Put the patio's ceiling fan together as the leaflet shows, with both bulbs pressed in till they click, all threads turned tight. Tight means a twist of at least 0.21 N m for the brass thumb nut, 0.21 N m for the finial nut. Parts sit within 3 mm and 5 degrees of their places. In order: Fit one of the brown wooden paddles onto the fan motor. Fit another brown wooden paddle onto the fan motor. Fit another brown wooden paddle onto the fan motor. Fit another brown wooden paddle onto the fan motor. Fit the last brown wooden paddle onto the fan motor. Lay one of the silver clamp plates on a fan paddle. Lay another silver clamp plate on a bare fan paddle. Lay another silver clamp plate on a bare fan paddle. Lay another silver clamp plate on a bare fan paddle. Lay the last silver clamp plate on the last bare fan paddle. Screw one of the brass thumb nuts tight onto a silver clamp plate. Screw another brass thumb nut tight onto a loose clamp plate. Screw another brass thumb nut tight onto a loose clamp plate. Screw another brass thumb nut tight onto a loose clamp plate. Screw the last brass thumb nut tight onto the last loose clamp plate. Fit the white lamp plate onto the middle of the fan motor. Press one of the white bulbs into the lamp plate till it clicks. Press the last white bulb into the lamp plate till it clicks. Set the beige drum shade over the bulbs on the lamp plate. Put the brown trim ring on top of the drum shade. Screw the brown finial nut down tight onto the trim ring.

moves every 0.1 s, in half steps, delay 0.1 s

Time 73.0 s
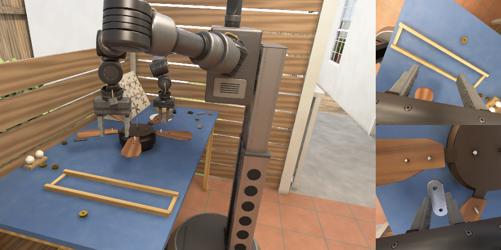C524 R474639570500600501401500513026e463547624 L442601440500600500400500496070e466512388

R431500380498486501500
R436502380500486500500
R438502386498486501500
R443500395498486501500
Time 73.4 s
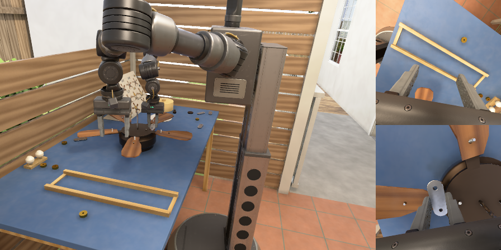C524 R460640545501600500400501502026e454544596 L442601440500600500400500496070e466512388

R452500417499490503500
R468500443501494502500
R483502470
hold
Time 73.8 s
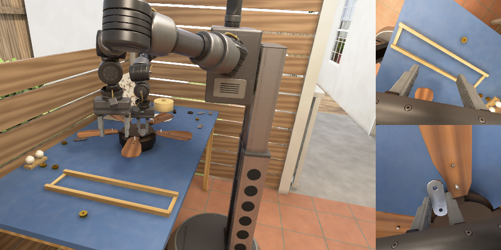C524 R451639530500600500400500495026e453544583 L442601439500600500400500496070e466512388

hold
hold
hold
R485504494e499494492
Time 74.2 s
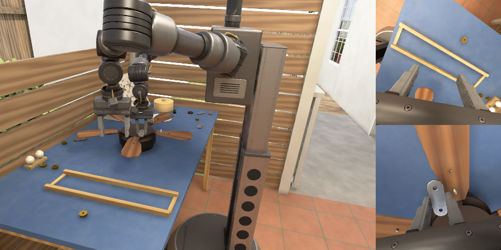C524 R451639529500600500400500495026e453544583 L442601440500600500400500496070e466512388

R473506488500498500500e499492485
R460508482
R460510482
R468514486
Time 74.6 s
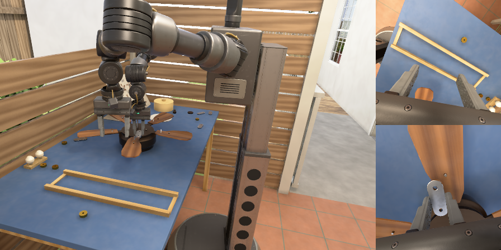C524 R446640527500600500400500494026e452543579 L442601440500600500400500496070e466512388

R480520492
R492526496
R498530501
R503532501
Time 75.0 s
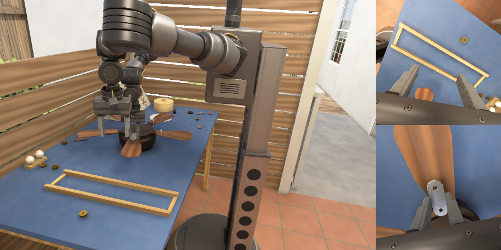C524 R442643525500600500400500494026e453545577 L442601440500600500400500496070e466512388

R501528502
R500520500
hold
hold
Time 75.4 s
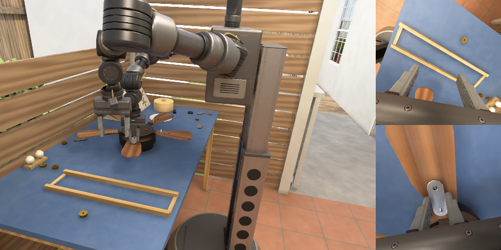C524 R442648525500600500400500495026e453549577 L442601440500600500400500496070e466512388

hold
R500506500500500500514
hold
hold
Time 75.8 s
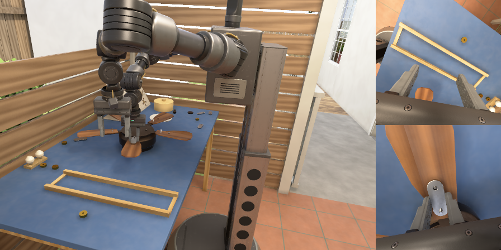C524 R442648525500600500400500494029e453549577 L442601440500600500400500496070e466512388

hold
R500498500
R500478500
R504458505500500500512
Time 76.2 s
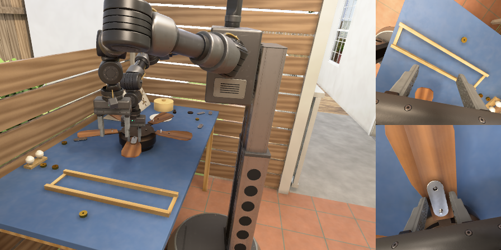C524 R442648525500600500400500494040e453549577 L442601440500600500400500496070e466512388

R515446531500502500500
R532450561500506500500e496460567
R546466590500508500500e501464595
R554480608500508500500
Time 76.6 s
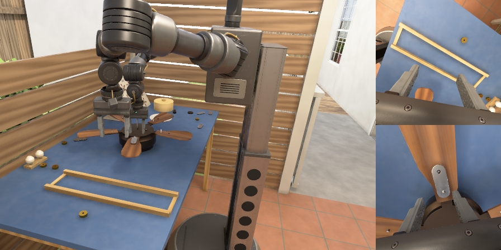C524 R446638532500600500400500497052e452543584 L442601439500600500400500496070e466512388

R559492617499510498500
R560490619499510498500
R561492616499510498500
R561492616502510499500
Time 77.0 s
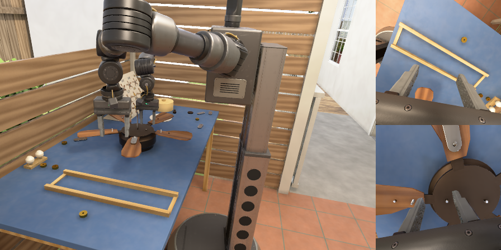C524 R457636554500600499400500503052e455540606 L442601440500600500400500496070e466512388

R561492616502510499500e545482613
R562492618502510499500
R565496615499510498500
R569502614500510500500
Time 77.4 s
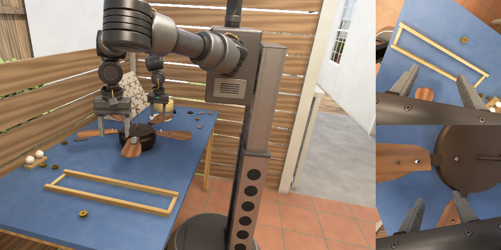C524 R468634577500600500400500510052e464538628 L442601440500600500400500496070e466512388

R575512607500510500500
R581522601502510499500
R589534594501510497500e600522595
R593542585499508498500
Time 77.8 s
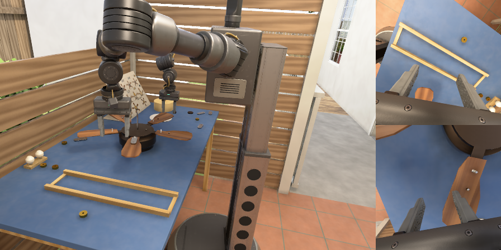C524 R483636597500600500401500516052e481540649 L442601440500600500400500496070e466512388

R596546581500510500500
R597548579500510500500
R597550579500510500500
R595550579500510500500e668518558
